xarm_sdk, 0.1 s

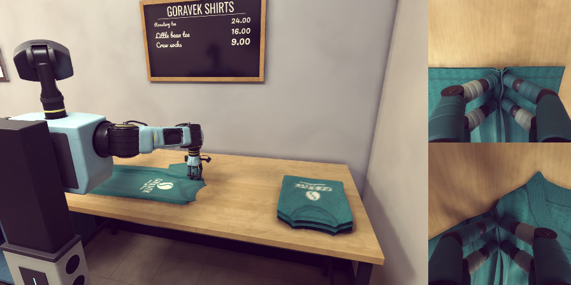R 583 -262 14, 0 0 -100, -100 0 0, 1, tips 18 -11 129, 19 6 128, -19 8 128, -19 -9 129. L 575 326 15, 0 0 -100, 100 1 0, 1, tips 19 11 129, 19 -7 127, -19 -8 128, -19 9 129. Base. Camera -613 -737 668, 90 27 -34, 28 -96 -3
right.set_servo_cartesian([583.0, -262.5, 14.2, -179.8, 0.3, -90.0])
right.set_gripper_position(8)
right.move_thumb(18.2, -10.9, 128.5)
right.move_index(18.6, 6.4, 127.9)
right.move_middle(-18.6, 7.9, 128.5)
right.move_ring(-18.6, -8.9, 128.6)
left.set_servo_cartesian([574.8, 326.0, 14.5, 179.8, 0.2, 90.5])
left.set_gripper_position(10)
left.move_thumb(18.7, 10.5, 128.7)
left.move_index(18.6, -7.0, 127.4)
left.move_middle(-18.6, -7.5, 127.9)
left.move_ring(-18.6, 9.2, 128.5)
base.move(0.0, 0.0, 0.0)

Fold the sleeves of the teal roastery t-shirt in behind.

right.set_servo_cartesian([581.1, -262.1, 13.9, -180.2, -0.1, -89.5])
right.set_gripper_position(0)
right.move_thumb(18.3, 11.1, 115.5)
right.move_index(18.6, -24.5, 104.9)
right.move_middle(-18.6, -25.1, 104.5)
right.move_ring(-18.6, 24.8, 104.6)
left.set_servo_cartesian([572.4, 326.2, 11.7, 180.3, -0.2, 90.0])
left.set_gripper_position(0)
left.move_thumb(18.7, -12.4, 114.8)
left.move_index(18.6, 22.9, 105.5)
left.move_middle(-18.6, 24.0, 105.0)
left.move_ring(-18.6, -24.5, 104.6)
base.move(0.0, -0.1, 0.0)
